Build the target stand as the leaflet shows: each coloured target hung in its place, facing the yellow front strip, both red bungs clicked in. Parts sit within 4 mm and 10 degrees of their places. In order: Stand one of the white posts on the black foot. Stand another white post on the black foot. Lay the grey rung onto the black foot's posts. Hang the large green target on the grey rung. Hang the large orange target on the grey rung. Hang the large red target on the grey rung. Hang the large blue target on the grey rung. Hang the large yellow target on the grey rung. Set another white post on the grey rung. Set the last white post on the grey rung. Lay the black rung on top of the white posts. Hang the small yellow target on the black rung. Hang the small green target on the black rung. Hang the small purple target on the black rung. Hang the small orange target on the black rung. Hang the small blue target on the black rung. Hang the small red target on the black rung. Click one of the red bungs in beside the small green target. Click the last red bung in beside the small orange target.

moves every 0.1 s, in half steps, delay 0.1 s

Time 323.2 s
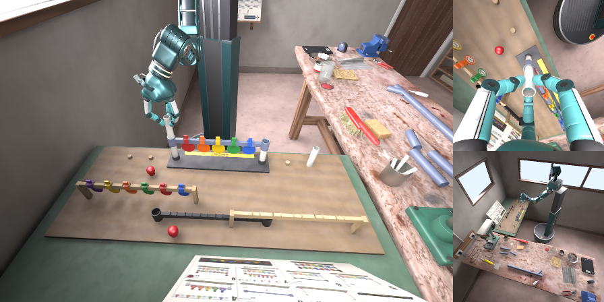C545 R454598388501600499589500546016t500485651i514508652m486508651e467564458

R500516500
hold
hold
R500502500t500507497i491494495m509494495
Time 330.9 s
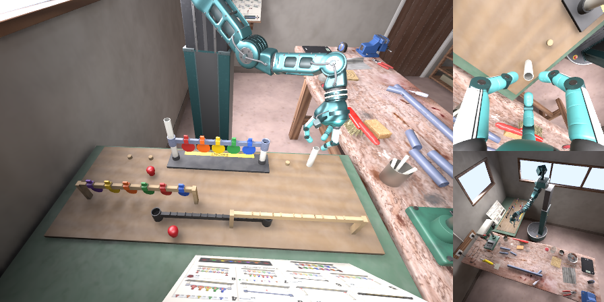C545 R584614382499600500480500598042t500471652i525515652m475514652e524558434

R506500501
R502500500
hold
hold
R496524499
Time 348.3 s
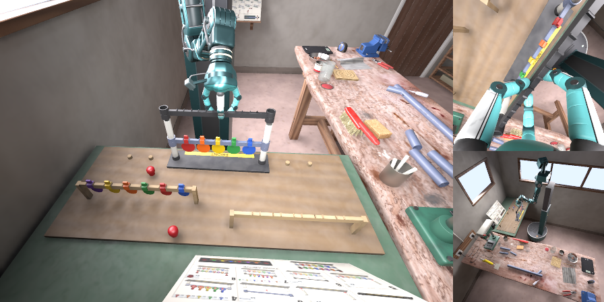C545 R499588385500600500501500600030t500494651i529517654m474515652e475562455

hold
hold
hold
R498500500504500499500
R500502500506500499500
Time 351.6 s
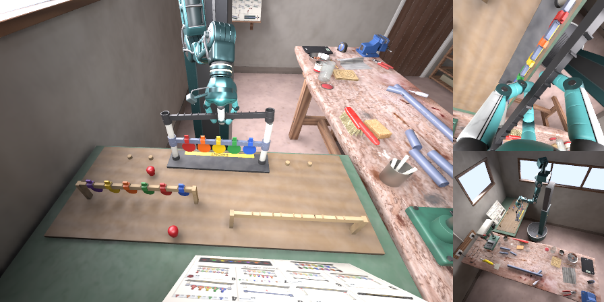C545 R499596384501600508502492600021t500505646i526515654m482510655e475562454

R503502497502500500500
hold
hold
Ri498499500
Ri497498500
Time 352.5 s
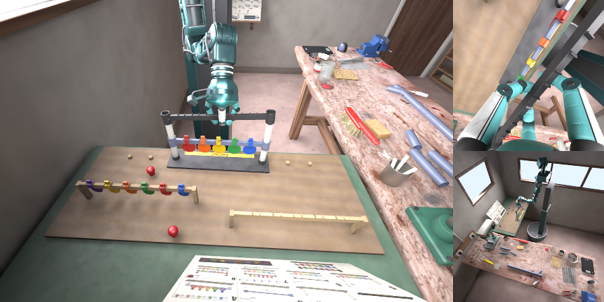C545 R500596384500600509502491600020t500506645i524514654m482510655e476562453

R502500498
hold
hold
hold
Rt500499501i505503500m497502500
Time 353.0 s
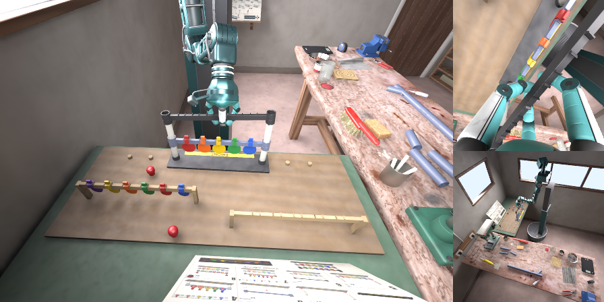C545 R500596384500600509502491600019t500506645i524514655m482510655e476562452

Rt500502498i506504498m494504499
Rt500501498
Ri506503498m496502499
Rt500501498i503502500m500500499
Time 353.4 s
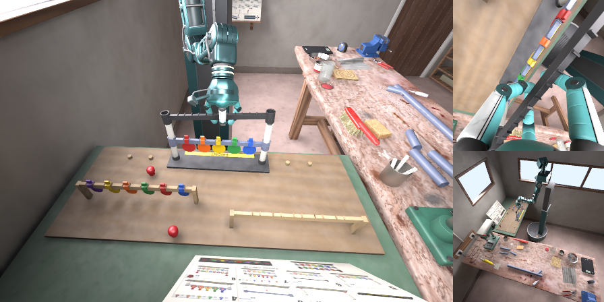C545 R500596384500600509502491600027t500506644i529517653m477513654e476562452

Rt500502497i499500501m502499500
Rt500504496i497498501
Rt500505495m502499500
hold
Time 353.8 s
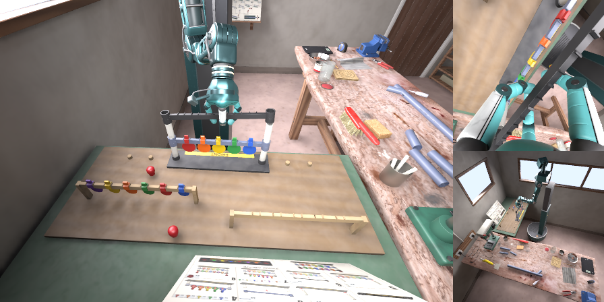C545 R500596384500600509502491600028t500508642i529517653m478513654e476562452

Rt500502497i497499500
Rt500501498i497498500m502499500
Rt500499499i496498501
Rt500499499m503498501
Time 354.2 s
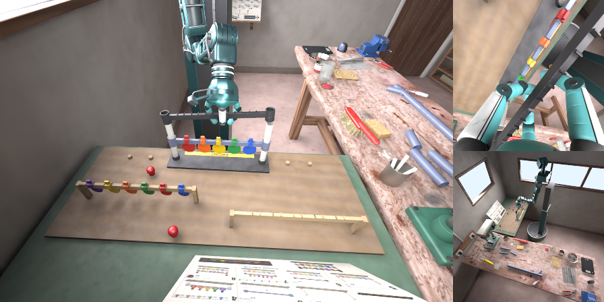C545 R500596384500600509502491600026t500509640i527516654m479512654e476562452

R502502498500500502500t500500498m502499500
R506508499501498504500t500502497i500500499m499500500
R509510498501498506500t500505495i502501498
R509510498t500508493i505503498
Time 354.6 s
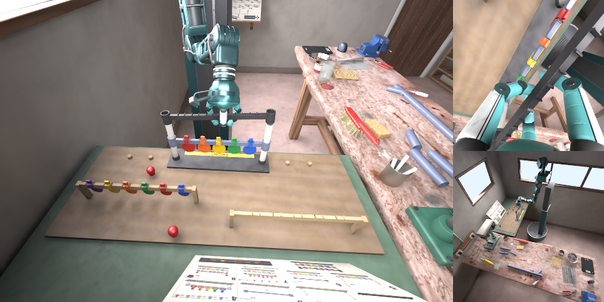C545 R501598384498600509502491600023t500508638i525515654m481511654e476562452

R504508499501500504500t500510492i506503498
R502506500t500509493i506503499
R500504500t500505497i503502501
R498506502500500502500t500498503i499499503
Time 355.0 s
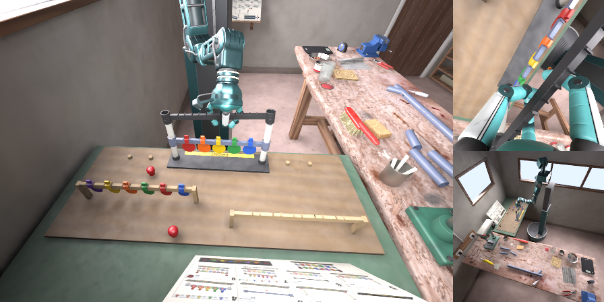C545 R502599383495599510502490600035t500517631i532518652m479512654e477562451

Rt500491509i494497502
Rt500484513i493496501
Rt500482514i496498500
R500500500t500494505i500500499
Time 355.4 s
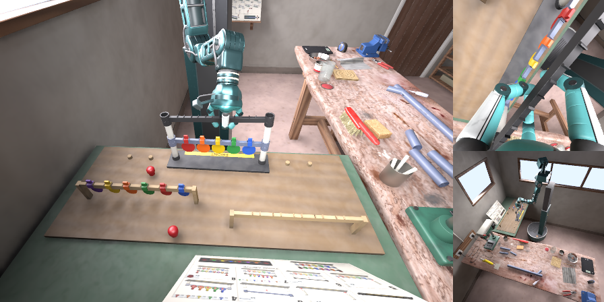C545 R501600383495599510502491600024t500505643i527516654m479512654e477562452

Rt500508495m499500499
hold
Ri501501499m499501499
Rt500504496
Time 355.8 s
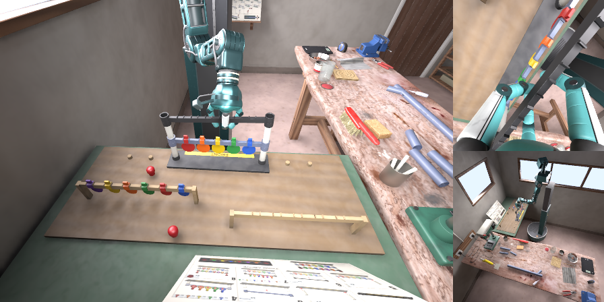C545 R501600383495599510502491600028t500510641i528516653m479512653e477562452

Rt500504495
Rt500502497
Rt500499499
Rt500494502
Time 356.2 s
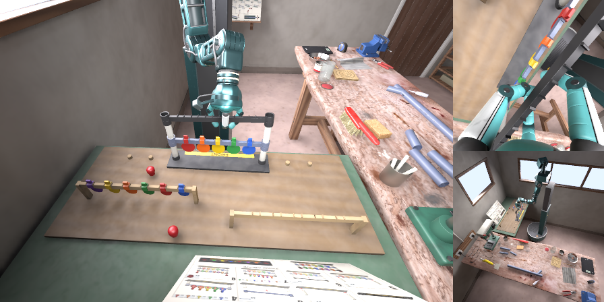C545 R501600383495599510502491600031t500513637i528516653m478513653e477562452

Rt500491503
Rt500493502
Rt500503496
Rt500509493
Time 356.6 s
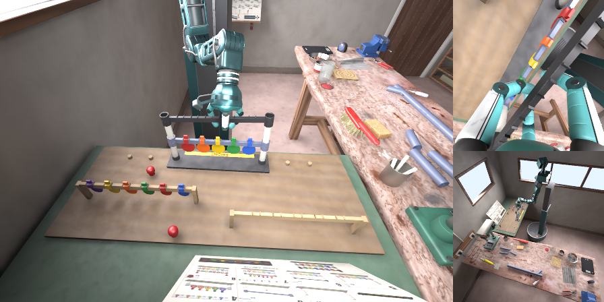C545 R501600383495599510502491600025t500504640i528516653m478513653e477562452

Rt500509492
Rt500508493
Rt500506493
Rt500505494
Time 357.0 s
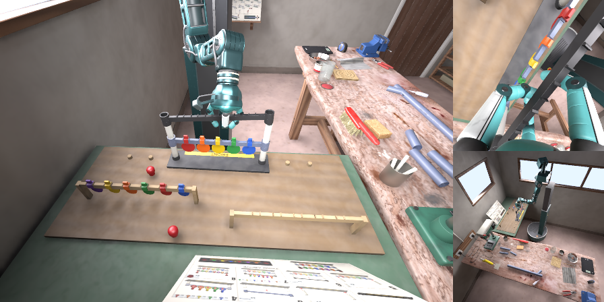C545 R501600383495599510502491600032t500515631i528516653m478513653e477562452

Rm500500499
Rt500501497
hold
Rt500500501m500500501
Rt500499501i501500500m499501501
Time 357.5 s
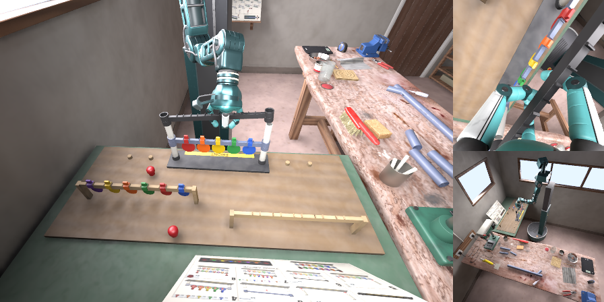C545 R501600383495599510502491600033t500516628i529517653m478513652e477562452

Rt500498501i502501500m498501501
Rt500498500i503501500m498501500
Rt500497500i503502500m497502500
Rt500483511i506503500m495503500
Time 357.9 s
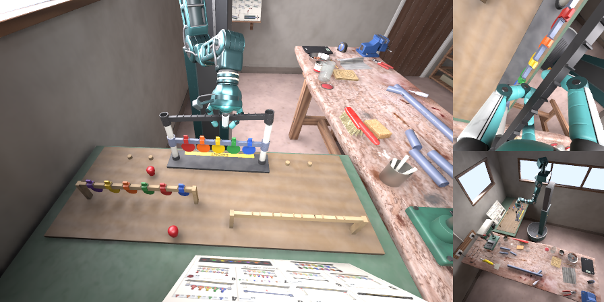C545 R501600383495599510502491600034t500514630i531518653m477514653e477562452

Rt500460519i509505500m491505500
Rt500448518i513507500m487507500
Rt500464511i513508500m487508500
Rt500482504i508505499m492505499
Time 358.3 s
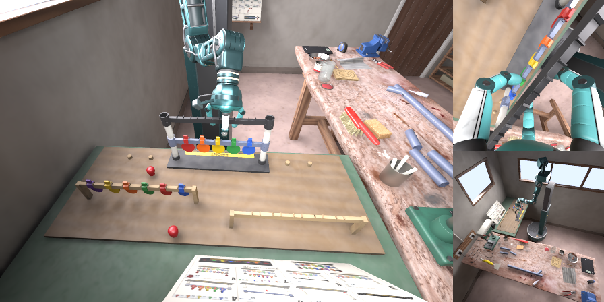C545 R501600383495599510502491600062t500469650i541524653m466520653e477562452

Rt500497500i503502499m498501499
Rt500499500i499499500
Ri497498500m503498500
Ri496498500m504498500
Ri496498500
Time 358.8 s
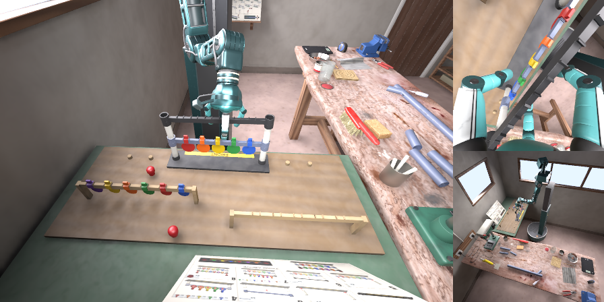C545 R501600383495599510502491600074t500460652i545526652m462522652e477562452

Ri496498500
Ri496498500
Ri496497500
Ri495497500
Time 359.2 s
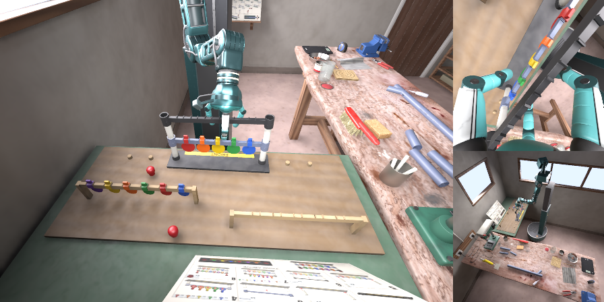C545 R501600383495599510502491600069t500460652i541524652m465520652e477562452

R500498502i495497500
R496492507498500498500
R493484511495502495500
R491478510494502492500
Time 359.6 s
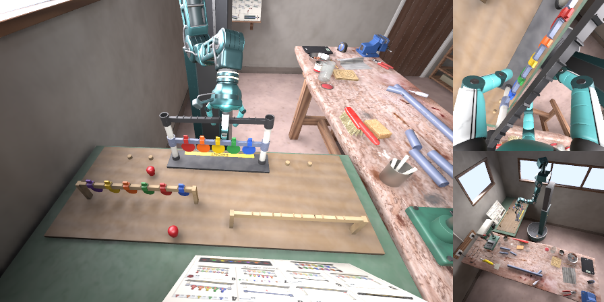C545 R501599384495599509502491600065t500460652i536521652m465520652e477562453

R490476508492502492500
R488476506492502492500
R491476504494502492500
R491480502495502495500
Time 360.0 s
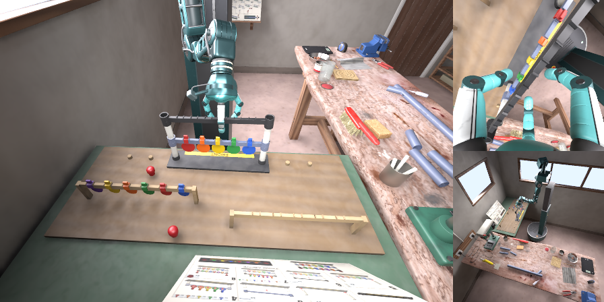C545 R499594386501600503503497600064t500460652i535520652m465520652e474563457

R494486501495502495500
hold
R500498500
hold
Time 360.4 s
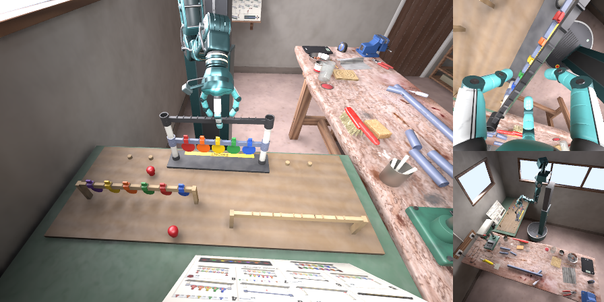C545 R498591386505600500504500600064t500460652i535520652m465520652e473563459

hold
R496500489504506501500t500501500
R495500478508510500500t500505500i496498500m504498500
R498498483506508499500
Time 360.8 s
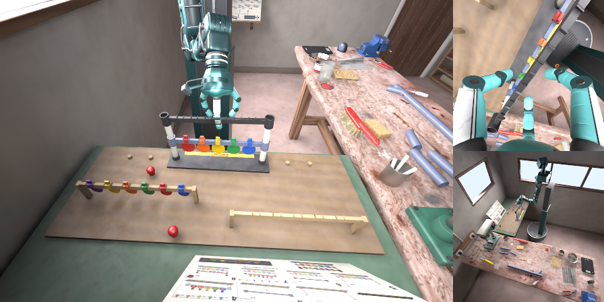C545 R497591384505600502507498600064t500461652i535520652m465520652e474563457

R499500494t500505500i496498500m504498500
Rt500503500i496498500m504498500
Rt500505499i494496499m506496499
Rt500501500i499499500m501499500
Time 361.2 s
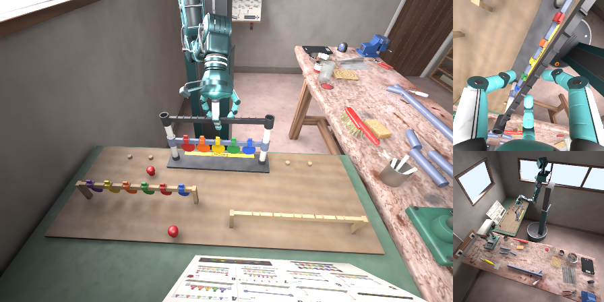C545 R497591383505600504510496599052t500467652i530517652m470517652e475562454

Rt500504499i495497499m505497499
Rt500509501i494497501m506497501
Rt500508502
Rt500508501
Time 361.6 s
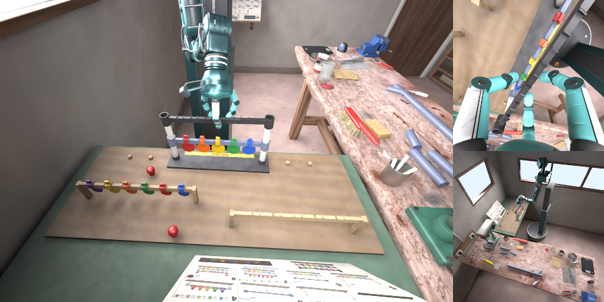C545 R497591383505600503510496599039t500474652i524514652m476514652e475562454

Rt500510499
Rt500512498
Rt500512497
Rt500512497
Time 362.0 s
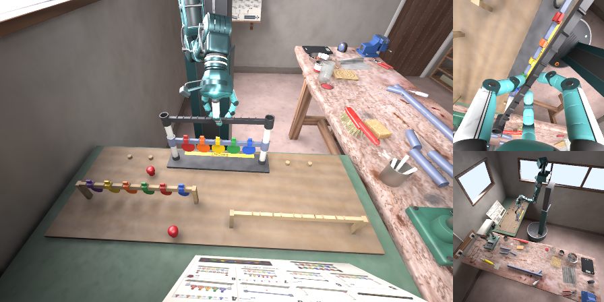C545 R497591383505600503510496599027t500486652i522513653m478513653e475562454

Rt500513495m500500499
Rt500512496i500500499
Rt500512496i499500498
Rt500513495m502499498
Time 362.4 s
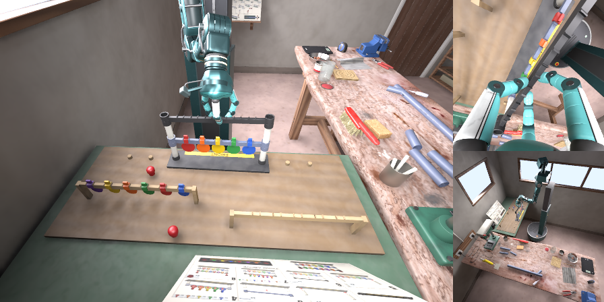C545 R497591383505600503510496599025t500491652i523513653m477513653e475562454

Rt500513494i497498498m503498498
Ri496498498m504498498
Ri495497499m505497499
R500498502500498500500
R502496502500498498500
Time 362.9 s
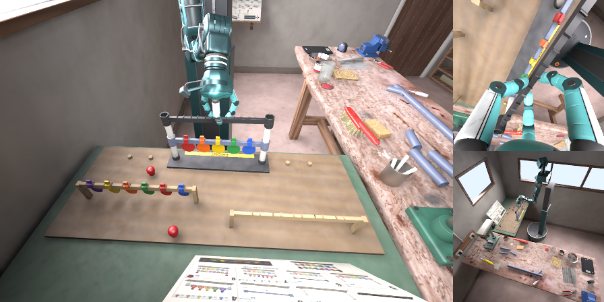C545 R497591383505600503510496599025t500492652i523513652m477513652e475562454

R503496505498496498500
R505498507496496499500
R506500508496496501500
R505498505498496502500
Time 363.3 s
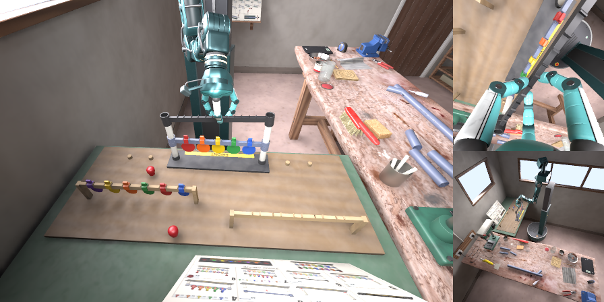C545 R498591384506600502507497600024t500492652i523513653m477513653e474562455

hold
R502500502
hold
hold
